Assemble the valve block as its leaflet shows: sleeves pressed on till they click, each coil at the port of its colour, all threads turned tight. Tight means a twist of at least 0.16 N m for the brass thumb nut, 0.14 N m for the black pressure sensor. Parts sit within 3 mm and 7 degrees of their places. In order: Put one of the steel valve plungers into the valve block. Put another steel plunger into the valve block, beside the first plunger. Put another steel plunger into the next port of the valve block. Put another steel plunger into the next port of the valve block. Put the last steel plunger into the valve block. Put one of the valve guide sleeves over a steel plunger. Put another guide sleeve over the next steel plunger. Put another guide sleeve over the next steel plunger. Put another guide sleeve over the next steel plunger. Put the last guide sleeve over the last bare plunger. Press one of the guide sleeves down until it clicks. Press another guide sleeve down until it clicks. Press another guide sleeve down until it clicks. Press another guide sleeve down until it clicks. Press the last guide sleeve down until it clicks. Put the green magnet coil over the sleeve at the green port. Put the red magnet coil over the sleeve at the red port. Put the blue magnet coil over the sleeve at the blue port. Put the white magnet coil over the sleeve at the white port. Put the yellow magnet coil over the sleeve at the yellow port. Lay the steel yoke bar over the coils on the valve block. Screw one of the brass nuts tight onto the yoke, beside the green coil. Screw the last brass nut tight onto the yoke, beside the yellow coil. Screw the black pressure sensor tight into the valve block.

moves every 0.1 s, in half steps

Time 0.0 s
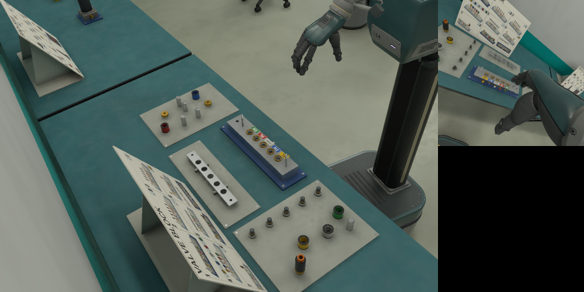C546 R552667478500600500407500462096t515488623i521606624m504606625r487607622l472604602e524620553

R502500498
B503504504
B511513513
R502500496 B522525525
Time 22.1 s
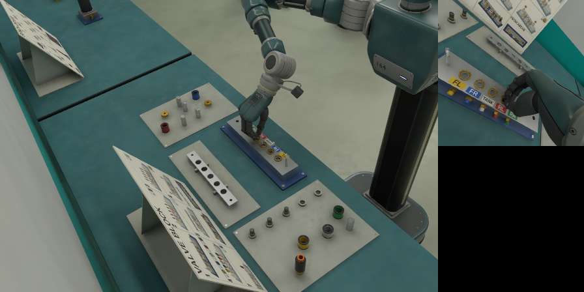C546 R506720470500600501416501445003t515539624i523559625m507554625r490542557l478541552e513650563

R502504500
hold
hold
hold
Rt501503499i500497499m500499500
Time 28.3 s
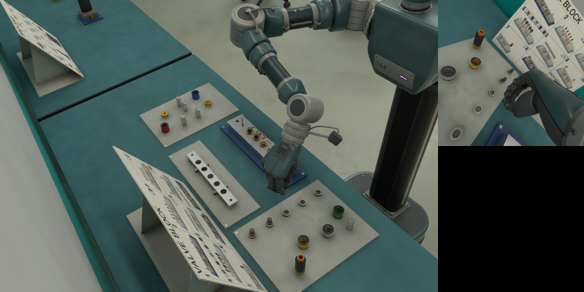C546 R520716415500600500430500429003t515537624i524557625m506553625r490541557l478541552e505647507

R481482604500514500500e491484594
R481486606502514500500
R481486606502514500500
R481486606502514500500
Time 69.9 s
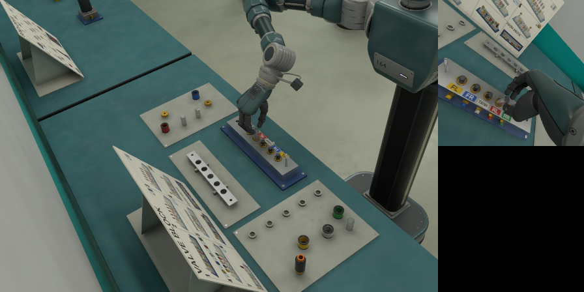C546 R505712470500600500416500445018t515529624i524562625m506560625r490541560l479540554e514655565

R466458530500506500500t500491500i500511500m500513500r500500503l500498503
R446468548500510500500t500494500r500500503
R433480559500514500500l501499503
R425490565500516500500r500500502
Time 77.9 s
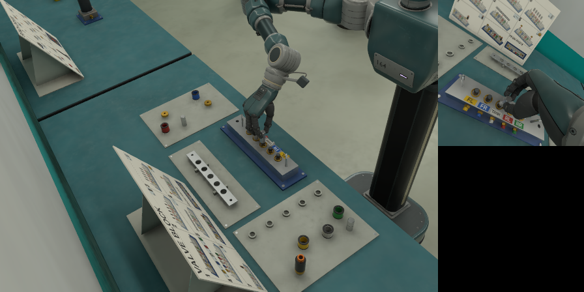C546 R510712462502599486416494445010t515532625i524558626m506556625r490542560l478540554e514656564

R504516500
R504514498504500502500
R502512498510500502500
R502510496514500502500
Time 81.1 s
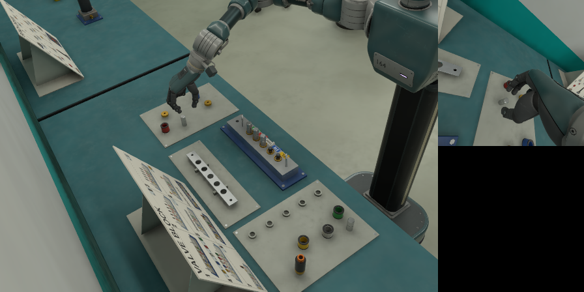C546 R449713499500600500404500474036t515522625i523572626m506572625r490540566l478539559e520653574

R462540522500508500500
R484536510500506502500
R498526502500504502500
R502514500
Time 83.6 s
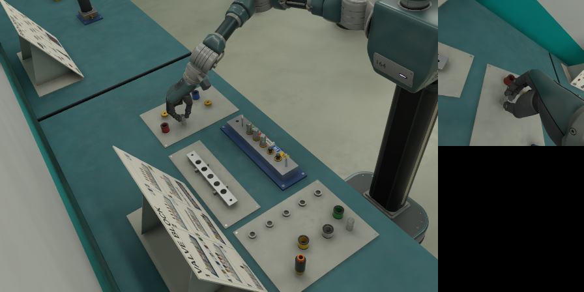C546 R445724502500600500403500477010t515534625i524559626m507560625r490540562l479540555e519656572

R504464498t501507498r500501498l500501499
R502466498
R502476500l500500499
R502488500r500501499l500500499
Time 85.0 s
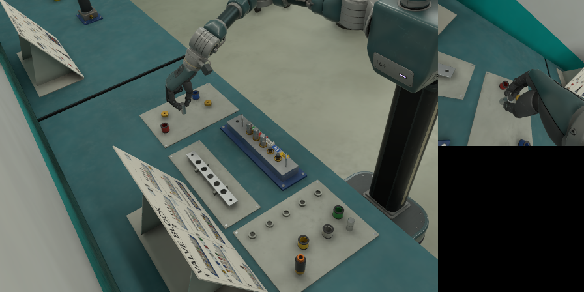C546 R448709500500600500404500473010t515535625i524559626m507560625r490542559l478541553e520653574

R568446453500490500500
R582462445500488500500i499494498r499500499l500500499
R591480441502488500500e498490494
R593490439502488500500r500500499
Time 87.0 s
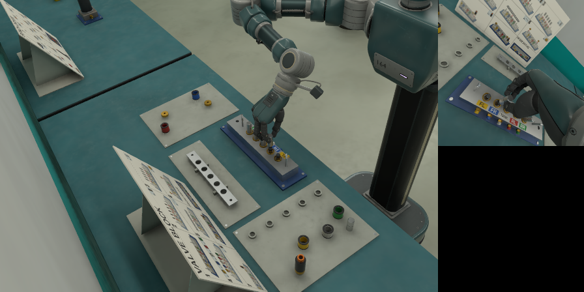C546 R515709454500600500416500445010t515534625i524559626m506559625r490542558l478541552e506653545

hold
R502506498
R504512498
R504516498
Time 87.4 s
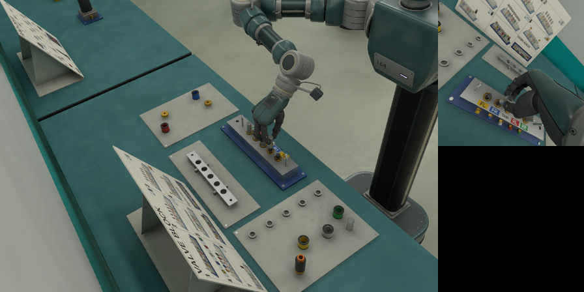C546 R516711454500600500416500445010t515534625i524559626m506559625r490542558l478541552e506654545

R502514500
R502516500
R502516500
R504514500
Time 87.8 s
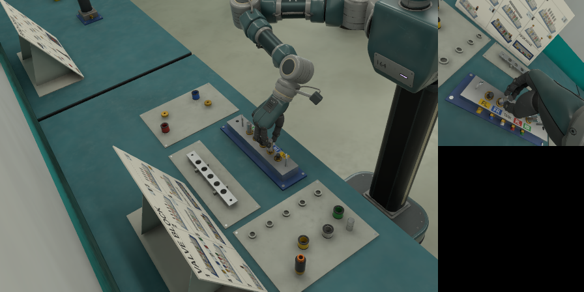C546 R515714454500600500416500445010t515534625i524559626m506559625r490542558l478541552e506656544

R504512500
R504510500
R502506500
R502502500
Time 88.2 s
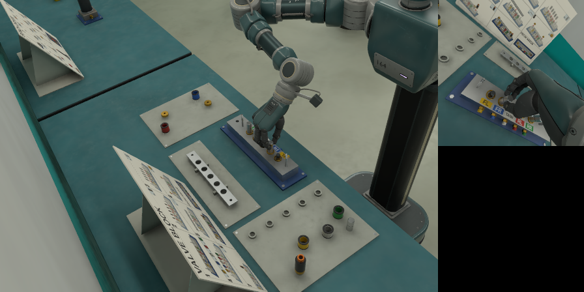C546 R516716454500600500416500445010t515534625i524559626m506559625r490542558l478541552e506657544

R502502500
Rt501509497m500498499
hold
hold
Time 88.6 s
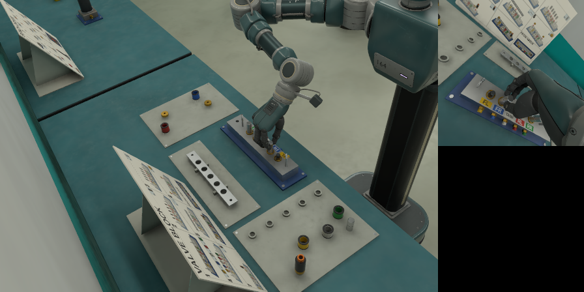C546 R516716454500600500416500445009t515535624i524559626m506559625r490542558l478541552e506657545

Rt500504499i499497499m500499499
R504498500t500500501i500499500m500499500
Rt500499500i500501500m500501500
R502496500t501499500i500502500m500502500
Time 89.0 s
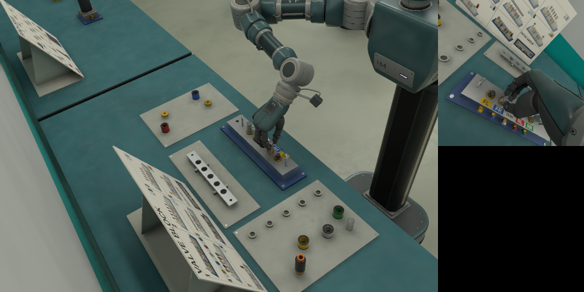C546 R516716454500600500416500445012t514533625i524560626m506560625r490542558l478541552e506657545

R502484500t501498500i500503500m500503500
R506472494t500497500i500503500m500503500e498480498
R520468474500496500500t500492500i500508500m500508501r500500502l500500502
R536476450500492500500t500490499i500510499m500511500r500500504
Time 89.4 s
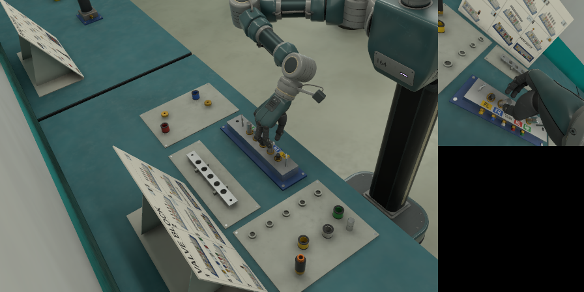C546 R518711451500600500417500444024t515527625i524567626m506567625r490542559l478541554e505654542

R551486428500488500500m500508500l501499505
R559494419500486500500i500504500r500500503
R561498415500484500500l501499504
R563500417500484500500r500500502l500500502
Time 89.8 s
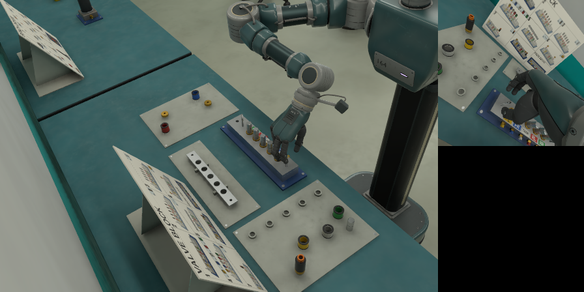C546 R529710434500600501423500436036t515521624i524573625m506572625r490542563l479539558e503654522

R563498417500484500500
R563498417500484500500r500499501l500500501
R561498415498484500500r500499501
R561500415498484500500
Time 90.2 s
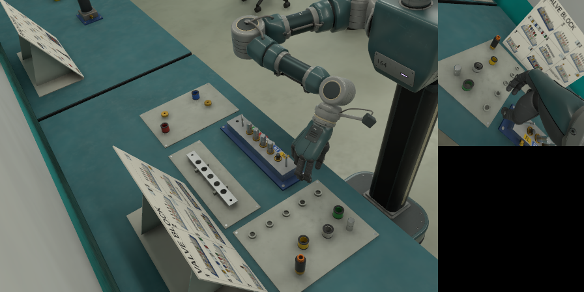C546 R542710417500600501431500427036t515521624i524573625m506572625r490541565l479539560e506655501

R561500417498484500500r500499501
R561502417500484500500
R561508417500484500500r500499501
R559514421498484500500r500500501
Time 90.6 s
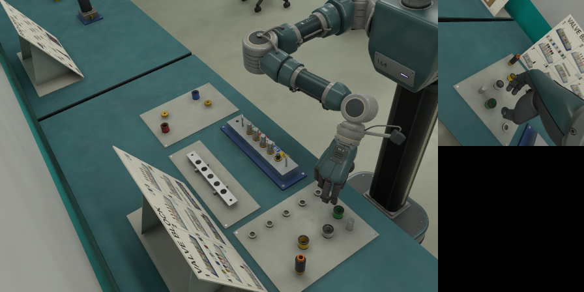C546 R554711399500600501440501420036t515521624i524573625m506572625r490540566l479539560e513656483

R551522432498486500500
R538530446498488500500
R524534468498492500500
R512530486498494500500
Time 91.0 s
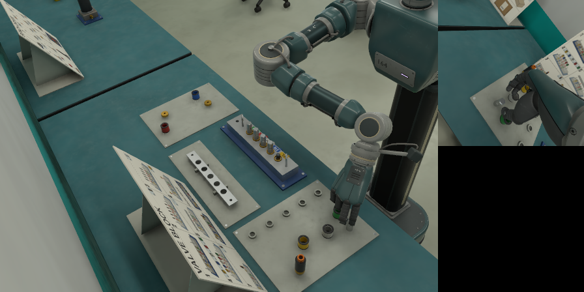C546 R561717389500600500447500415036t515521624i524573625m506572625r490540566l479539560e519659473

R504520498
R502512500
hold
hold
hold
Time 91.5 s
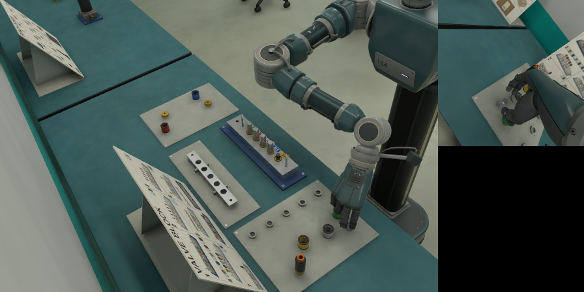C546 R561720389500600500447500415036t515521624i524573625m506572625r490540566l479539560e520661473

R500512502t500504500i500494500m500496500
R498524504
R498528502t500504500i500494500m500496500
R500522502t500503500i500494500m500496500
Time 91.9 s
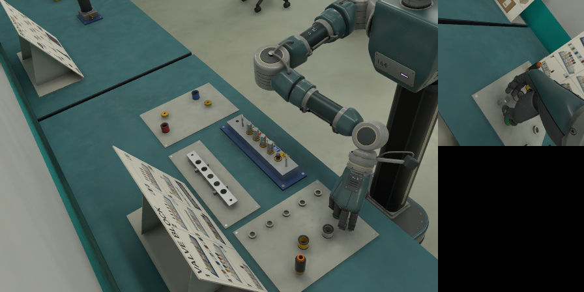C546 R560724389500600500447500415026t515525624i524566626m506568625r490540566l479539560e519663473

R502514502t500503500i500494500m500496500
R502508500t500503500i500494499m500496500
R502502500t500503500i500494499m500496500
Rt500503500i500495500m500496500
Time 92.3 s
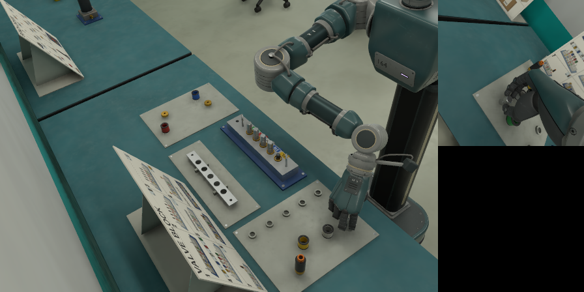C546 R560726390500600500447500415017t515529624i524558625m506563625r490540566l479539560e520664473

Rt500504500m500496500
Rt500504500m500495500
Rt500499500i499501500m500495500
Rm500495500
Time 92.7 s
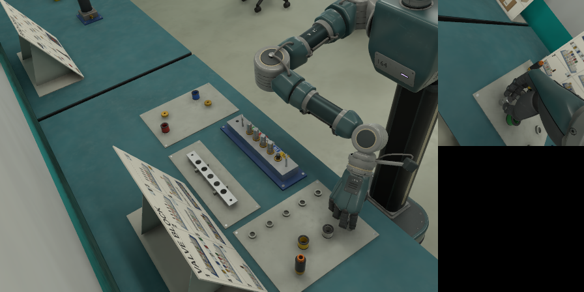C546 R560726390500600500447500415013t515530624i524558626m506557625r490540566l479539560e520664473

Rm500495500
R502498500m500495500
R502492500t500504499i500498499m500500499
R502482500t500506499i500497499m500500499r500500497l500500498e496498502
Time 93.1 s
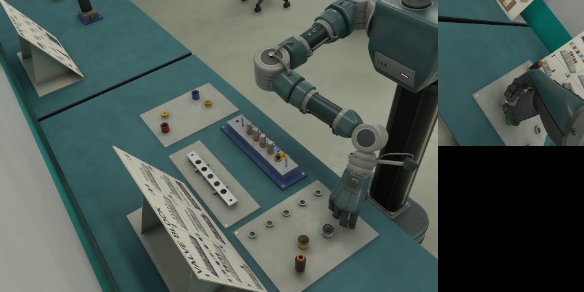C546 R560725389500600500447500415011t515529624i524558625m506554625r490540566l479539560e520663473

R502470500
R502466502r500500497l500500497
R502468500i499496499m500498499r500500497
R502480500t501504499l501501498
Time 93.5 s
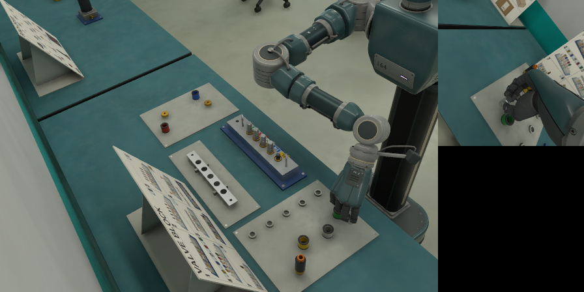C546 R560718389500600500447500415010t515531624i524557625m506554625r490540562l478539556e519661473

R502488500t501505499r500501498l501501498
Rl500501498
Rr499501498
hold
Rt501506499
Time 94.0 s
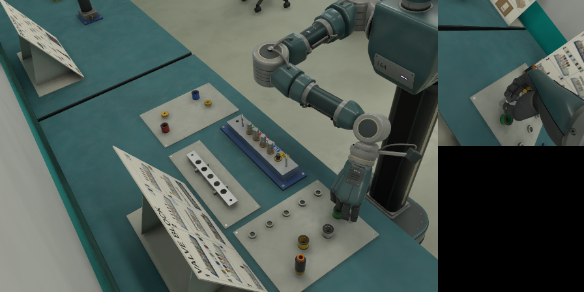C546 R560718389500600500447500415010t515531624i524557625m506554625r490541559l478541554e519660473

Ri499496499
R502496500l501500499
R500480502500504500500i499495498r500501499
R498460508500506500500
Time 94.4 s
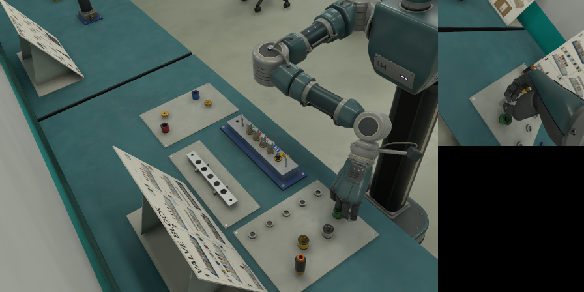C546 R560715390500600500446500416010t515531624i523557625m506554625r490542559l479541553e519659473

R488442524500510500500
R474434542502512500500t501506498
R457442560502516500500t501507498r500500499l500500499
R447458576500516500500
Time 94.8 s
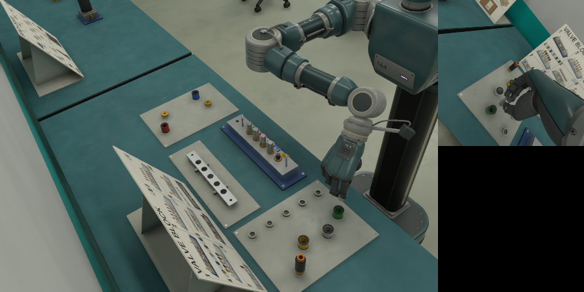C546 R553703399500600500438500421009t515531624i524557625m506554625r490542558l478541553e515652480

R441476585500516500500
R439486587500516500500e461498592
R437494587502516500500e467506594
R439498585502516502500e473502594
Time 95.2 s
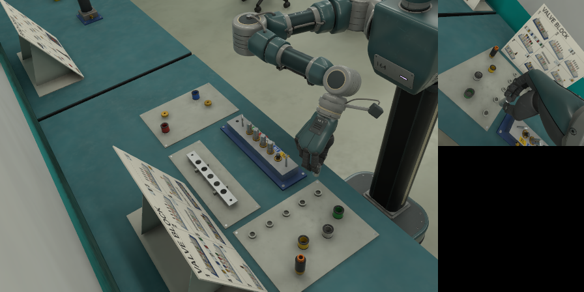C546 R540700418500600500430500429009t515531624i524557625m506554625r490542558l478541552e506651498

R439500585502516502500
R439502585502518500500
R439502587502518500500
R441506583502516500500
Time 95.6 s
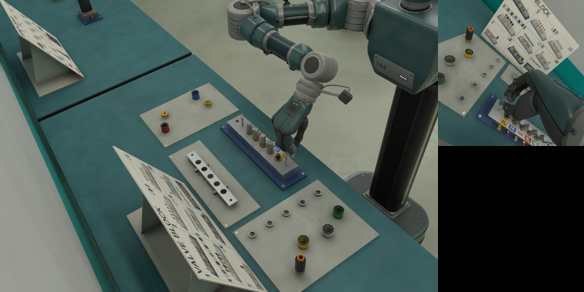C546 R527701436500600500421500438009t515531624i524557625m506554625r490542558l478541552e503651520

R449516574500514500500
R459526558500512500500
R478532536502508502500
R492532514502506502500
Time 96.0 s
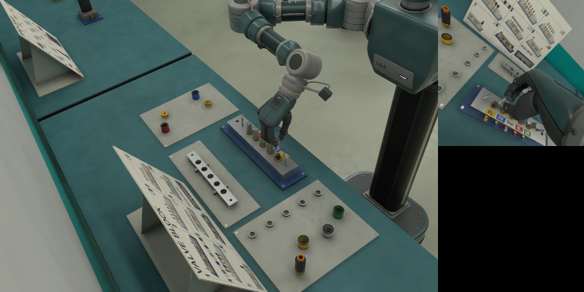C546 R519706447500600500417500444009t515531624i524557625m506554625r490542558l478541552e504653535

R500524502
R502512498
R502504500
hold
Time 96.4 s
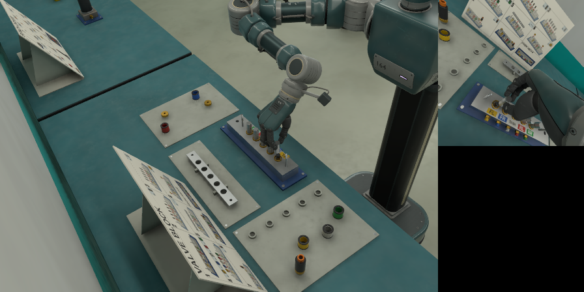C546 R519709447500600500416500445009t515531624i524557625m506554625r490542558l478541552e504655535

hold
hold
R506506496
R508514494
R508516494
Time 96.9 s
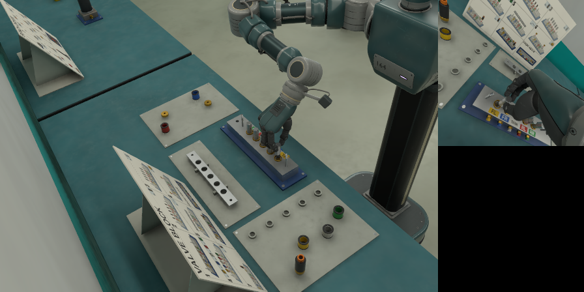C546 R520711446500600501416500445009t515531624i524557625m506554625r490542558l478541552e504656534

R504514496
R504514498
R504516500
R502516502
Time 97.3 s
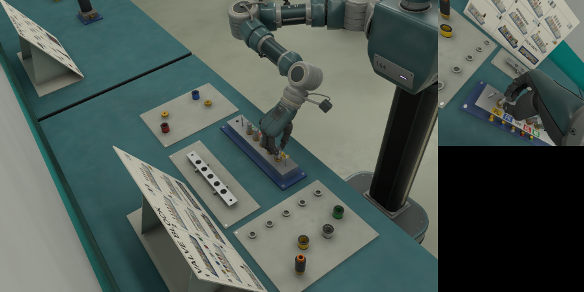C546 R520714446500600501416500445009t515531624i524557625m506554625r490542558l478541552e504658533

R500512504
R500508504
R502506502
hold
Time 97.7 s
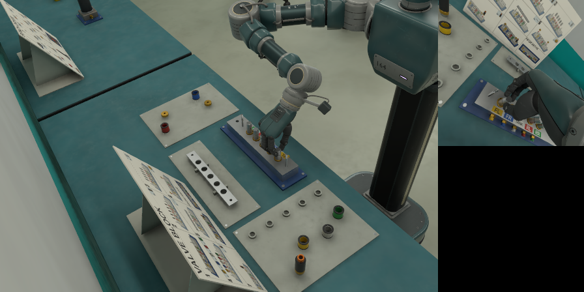C546 R520716447500600500416500445009t515531624i524557625m506554625r490542558l478541552e504659534

R502502500
R502502500
hold
hold
Rt501504499i500497499m500499500
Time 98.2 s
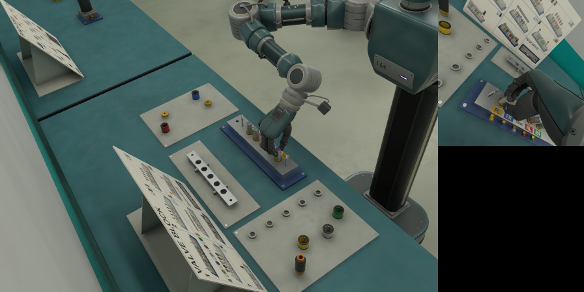C546 R520716447500600500416500445009t515531624i523557625m506554625r490542558l478541552e504659534

R502500500t501500500i500500501m500500501
Rt500499500i500501500m500501500
R504498500t500498500i500502500m500502500
R504492498t500498500i500502500m500503500
